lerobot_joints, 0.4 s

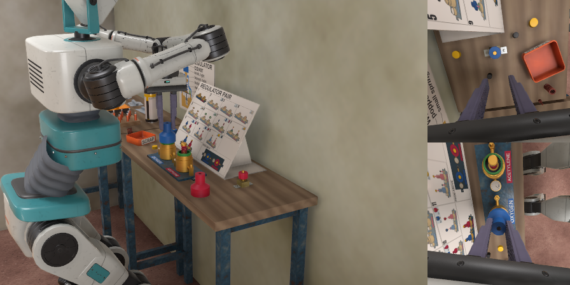R joints 106 3 -99 99 -75 80 -161, 348 60 123, 0 0 -100, -97 26 0, 28. L joints 102 58 -107 102 94 -82 133, 459 303 79, 0 1 -100, -100 2 0, 43. Torso joints 254. Base. Camera -354 -1477 629, 47 82 -32, 87 -50 0
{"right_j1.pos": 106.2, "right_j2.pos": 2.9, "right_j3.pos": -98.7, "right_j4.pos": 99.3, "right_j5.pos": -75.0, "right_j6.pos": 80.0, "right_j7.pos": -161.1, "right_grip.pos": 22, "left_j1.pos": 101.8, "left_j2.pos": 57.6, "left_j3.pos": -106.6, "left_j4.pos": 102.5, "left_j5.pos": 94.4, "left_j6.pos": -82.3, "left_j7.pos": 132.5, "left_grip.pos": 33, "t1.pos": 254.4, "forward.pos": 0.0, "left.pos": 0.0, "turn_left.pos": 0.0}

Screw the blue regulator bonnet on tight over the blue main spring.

{"right_j1.pos": 104.6, "right_j2.pos": 2.7, "right_j3.pos": -100.1, "right_j4.pos": 99.6, "right_j5.pos": -76.8, "right_j6.pos": 78.5, "right_j7.pos": -160.7, "right_grip.pos": 14, "left_j1.pos": 101.8, "left_j2.pos": 57.5, "left_j3.pos": -106.6, "left_j4.pos": 102.5, "left_j5.pos": 94.4, "left_j6.pos": -82.3, "left_j7.pos": 132.5, "left_grip.pos": 33, "t1.pos": 254.3, "forward.pos": 0.0, "left.pos": 0.0, "turn_left.pos": 0.0}
